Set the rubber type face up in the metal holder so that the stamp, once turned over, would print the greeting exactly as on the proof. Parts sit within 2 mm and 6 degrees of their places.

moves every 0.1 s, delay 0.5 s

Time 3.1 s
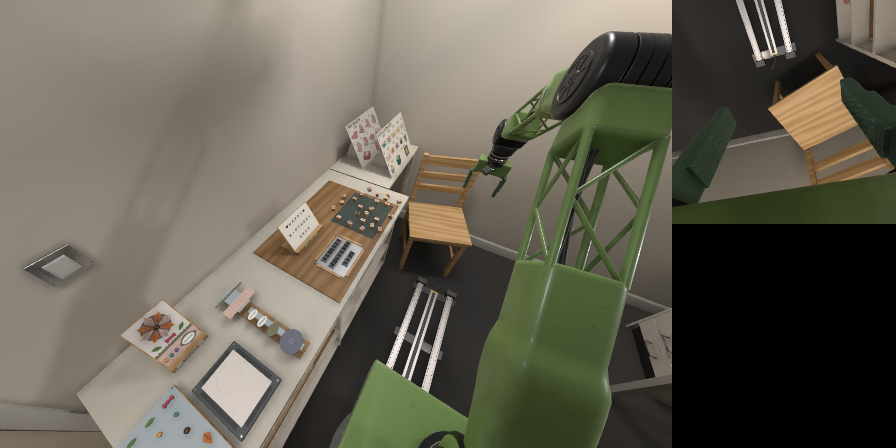C547 R654652439500600500415500553104e613527351

hold
B501500503
B503500512
B507500524
B511500536
B514499546
B516499555
B518499563
B520497569
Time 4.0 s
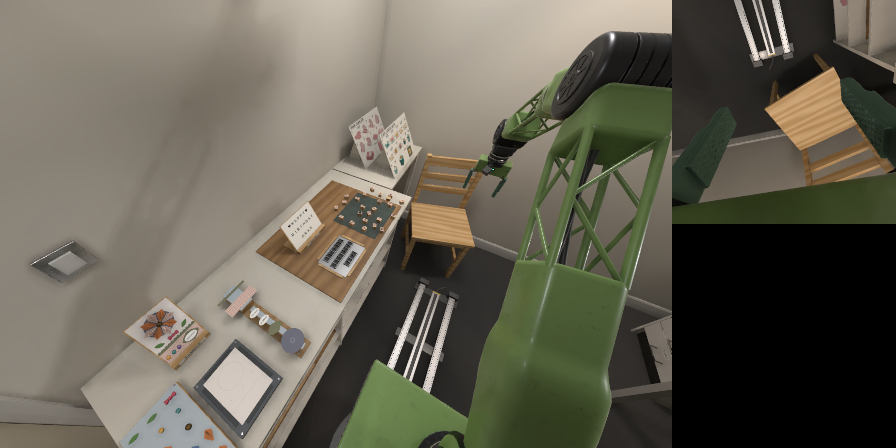C547 R654652439500600500415500553104e613527351

B522495573
B522494575
B522493576
B521492574
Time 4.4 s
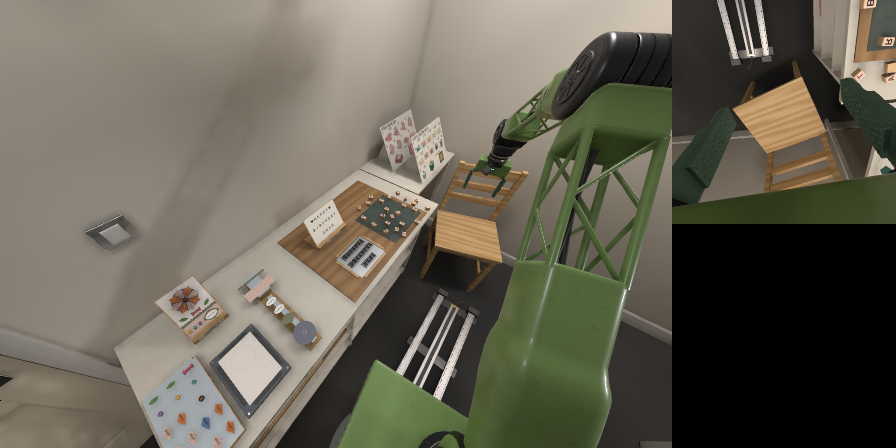C547 R654652439500600500415500553104e616527348

B519492571
B517491566
B515491559
B513492550
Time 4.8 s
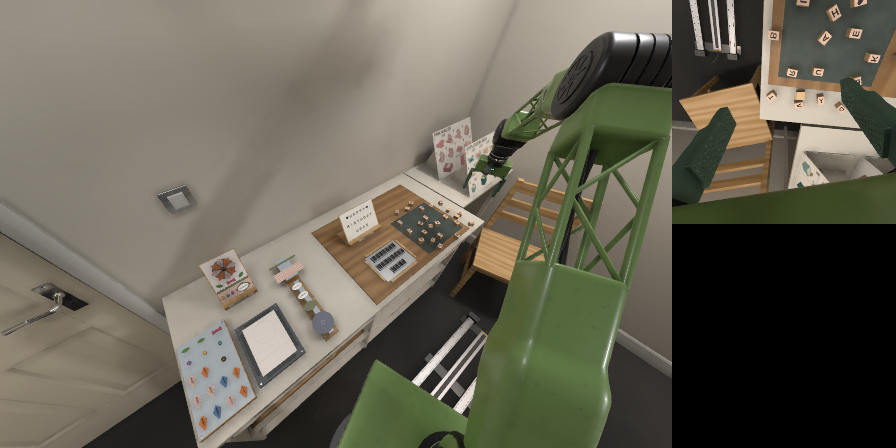C547 R654652439500600500415500553104e613527351

B509493540
B506495529
B504497517
B502499507
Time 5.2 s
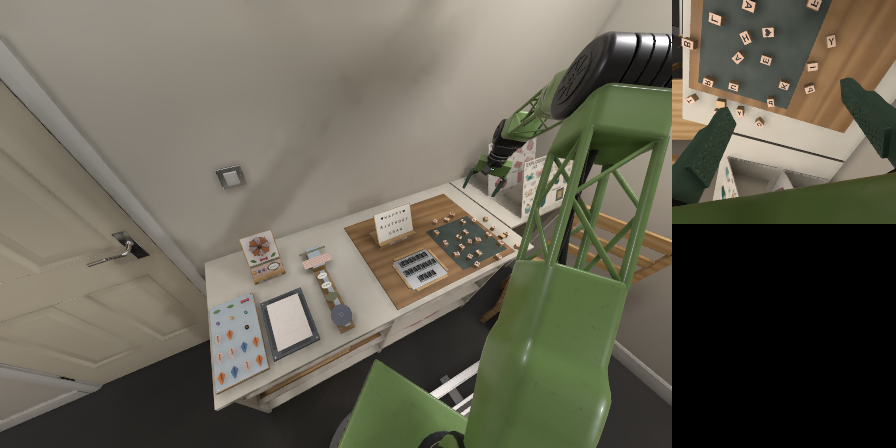C547 R654652439500600500415500553104e613527351

hold
hold
hold
hold
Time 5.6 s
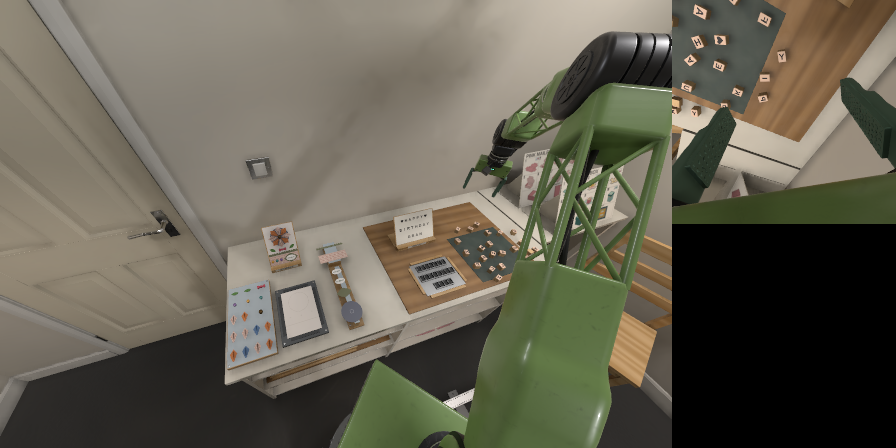C547 R654652439500600500415500553104e613527351

R500500500500500500460
R501499498500501500460
R504498495500502500460
R509495487500504500460
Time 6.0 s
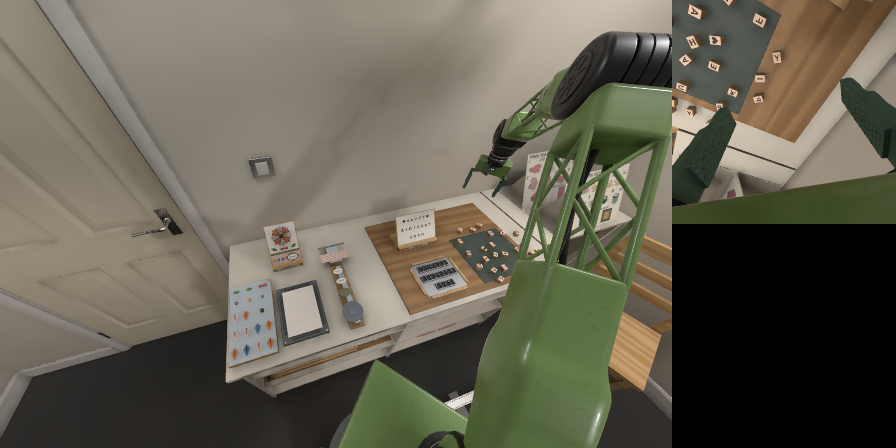C547 R654652439500600500415500553104e613527351

R514493478500507500460
R520491468500510500469
R525493462500512500500
R527497460500513500500
R526501461500513500500
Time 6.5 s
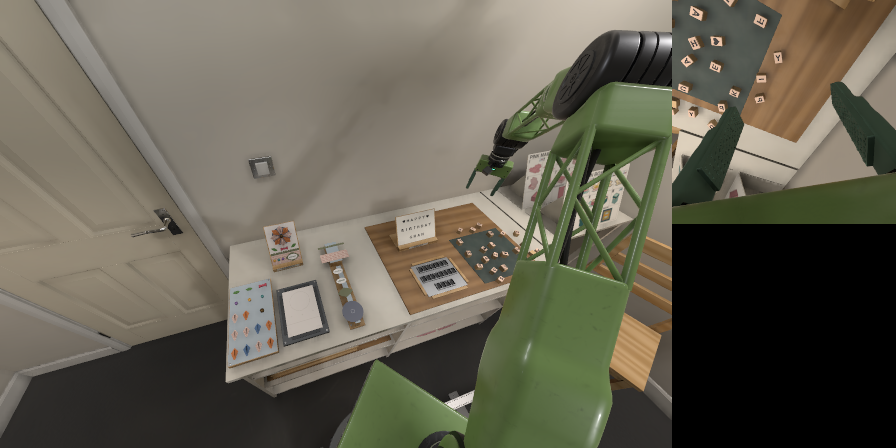C547 R656652438500600500416500555071e614526349

R522504467500512500500
R517505474499509500500
R512505482499506500500
R507504489500504500500
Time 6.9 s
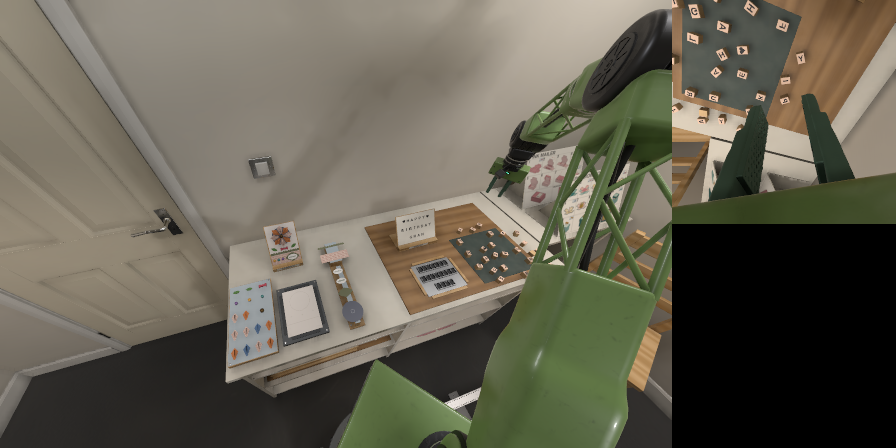C547 R665649423500600500426500568033e619518339

R503501494
hold
hold
hold
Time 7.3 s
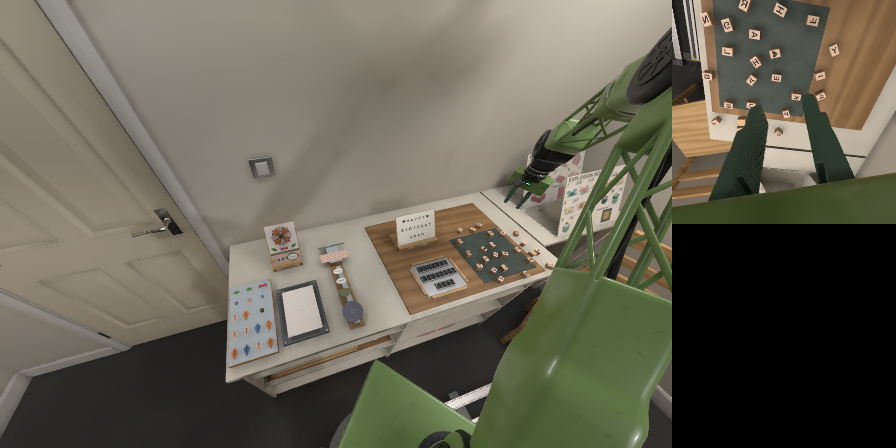C547 R673650410500600500438500578033e624516333

R500503500
R500508500e500509501
R500514500e500515500
R500519500e500519500
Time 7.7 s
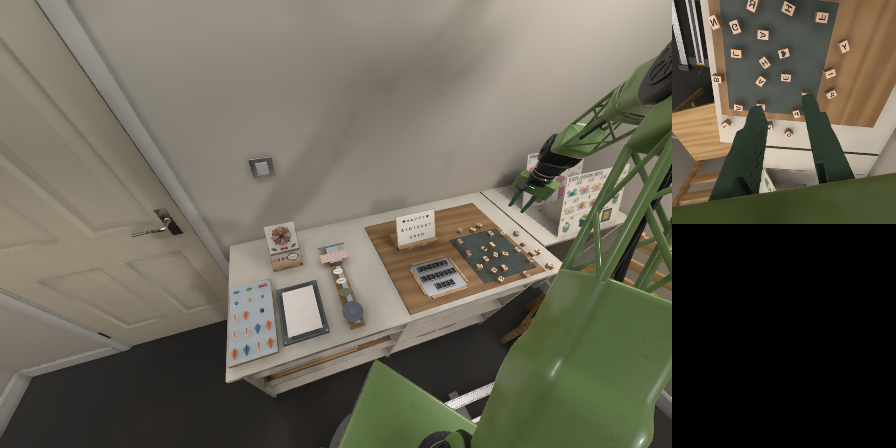C547 R675651407500600500440500580033e625515332

R500522500e501521501
R500526500e501523502
R500523501e501522501
R500520500e500520500
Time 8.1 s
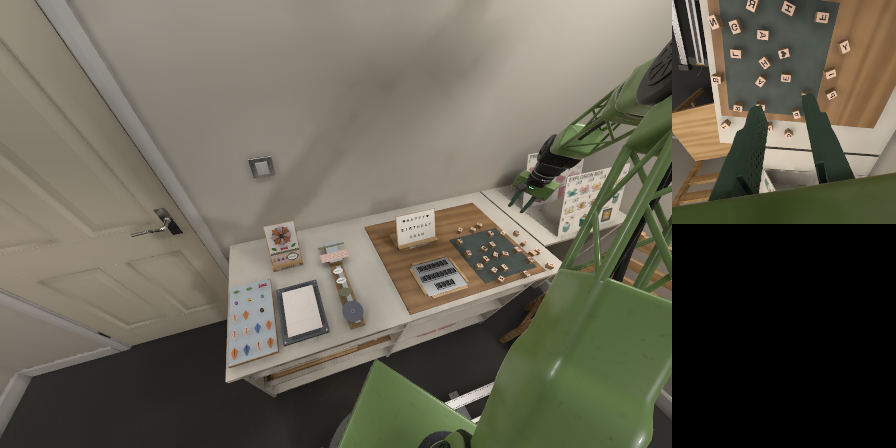C547 R675651407500600500440500580033e625516332

R500519500e500520500
R500520500e500520500
R500519500e500520500
R500519500e500520500
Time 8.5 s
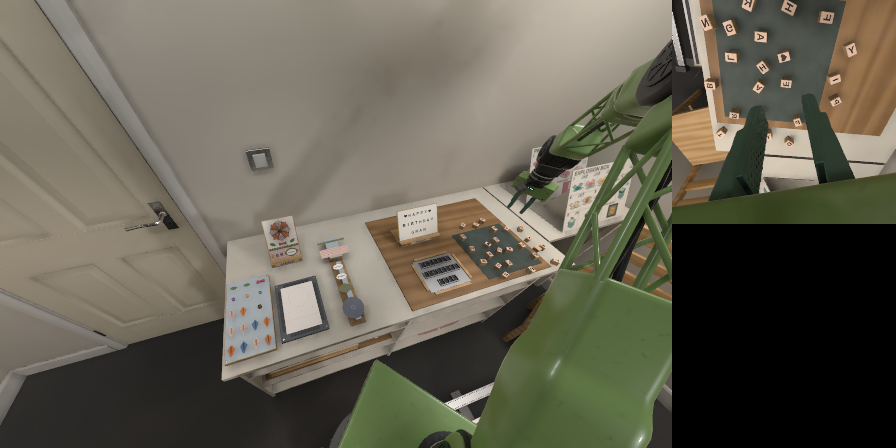C547 R675653407500600500440500580033e625517333

R500521500e500521500
R500522500e500521500
R500520500e500520500
R500519500e500520500
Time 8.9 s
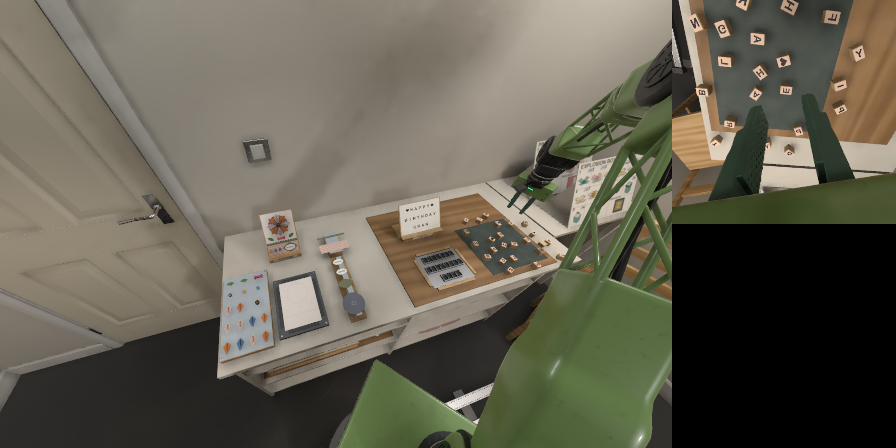C547 R675653407500600500440500580033e625517333

R500520500e500521500
R500521500e500521500
R500520500e500520500
R500519500e500519500
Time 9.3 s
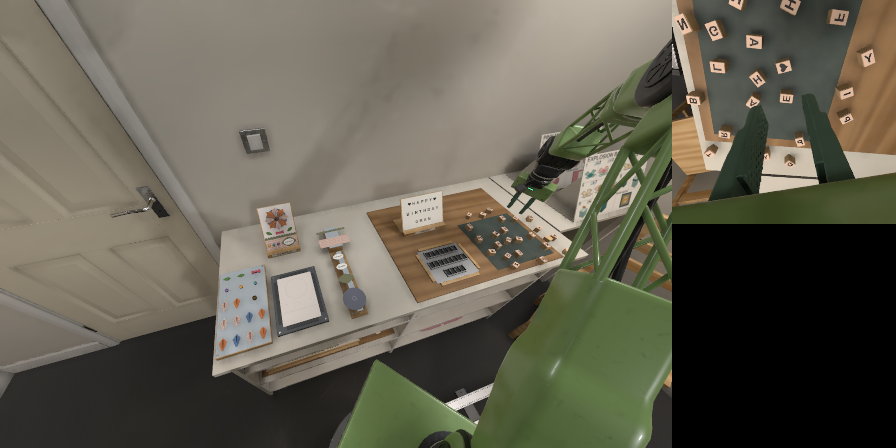C547 R675653407500600500440500580033e625516333

R500518500e500519500
R500516500e499518499
R500511500e498514498
hold
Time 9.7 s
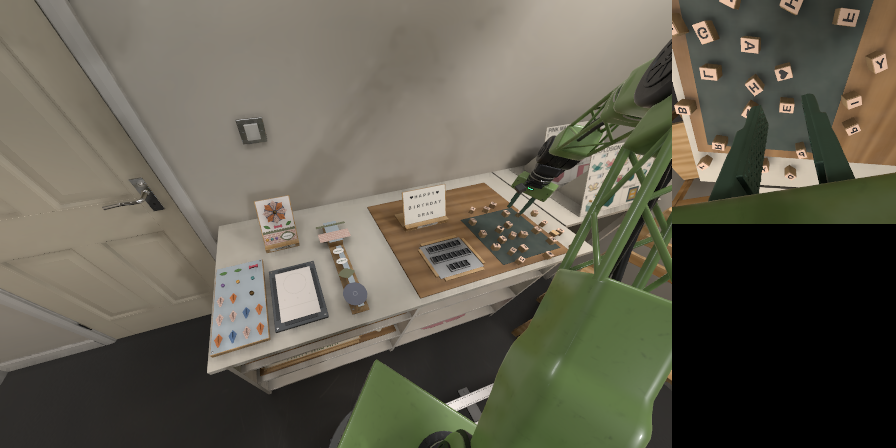C547 R675653408500600500440500580033e625517333

hold
hold
hold
hold
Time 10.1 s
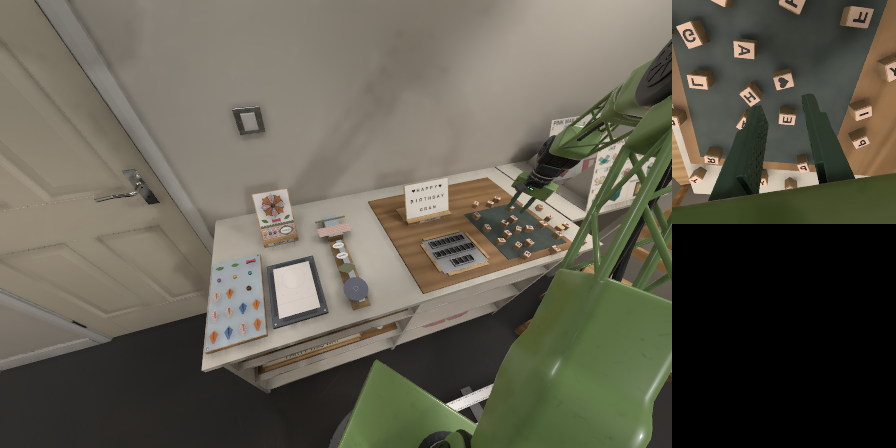C547 R675652407500600500440500580033e625516332

hold
R500502500
R500505500
R500509500
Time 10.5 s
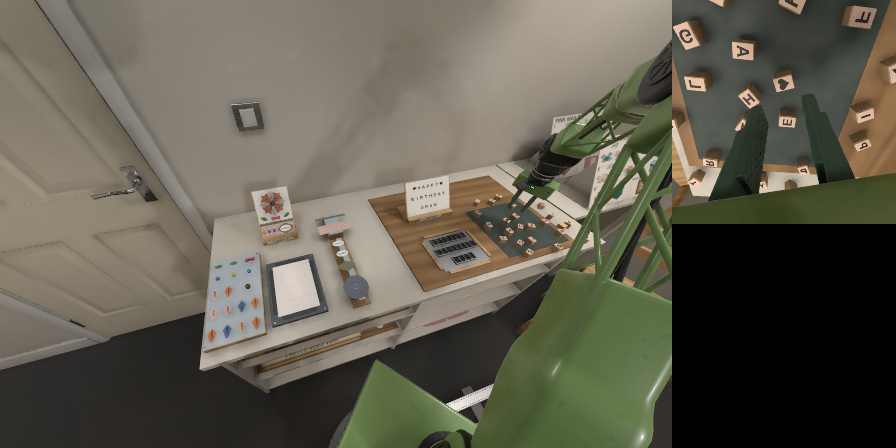C547 R675651408500600500440500580033e625515332

R500515499
R500518499
R500516500
R500511500
hold
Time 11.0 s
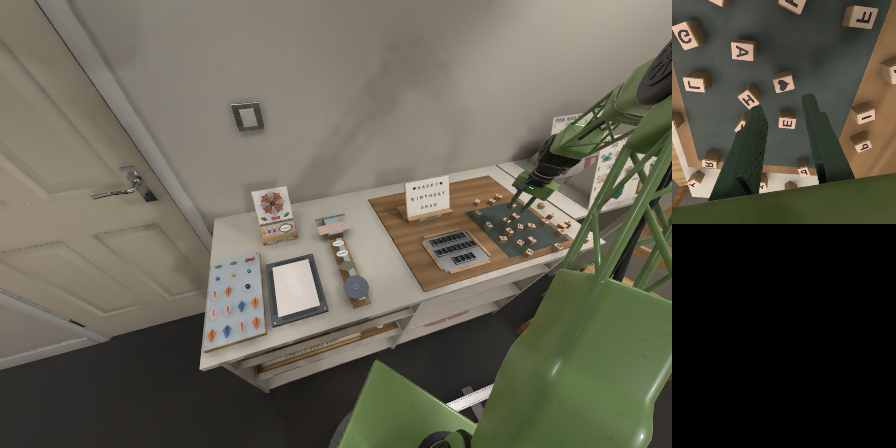C547 R675652408500600500440500580033e625516333

R500502500
hold
hold
R500506500
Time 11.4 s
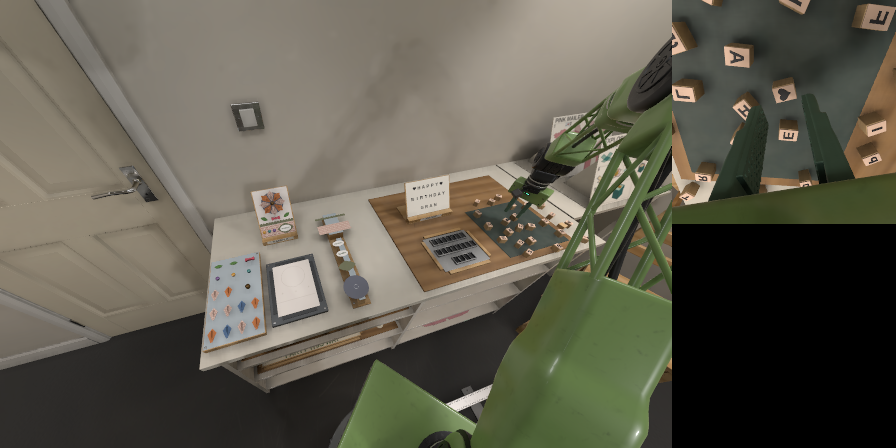C547 R675659407500600500440500580033e627519335

R500511500
R500516501
R500518500
R500517500
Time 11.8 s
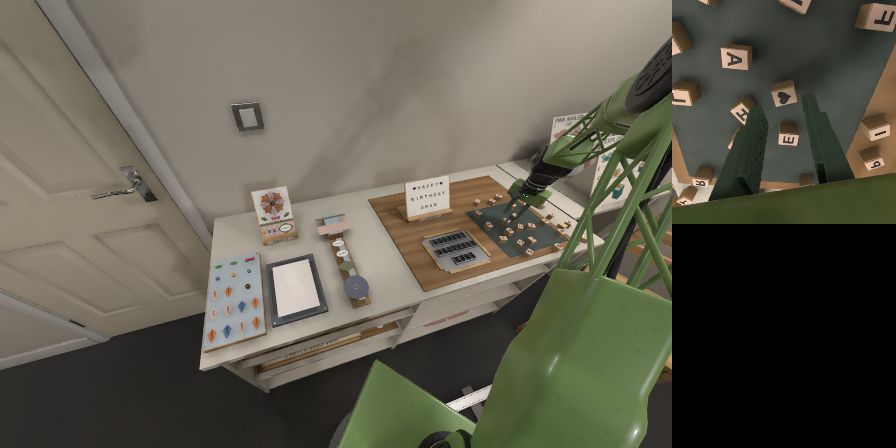C547 R675660407500600500440500580033e627520335

R500513500
R500508500
R500505500500500500467
hold
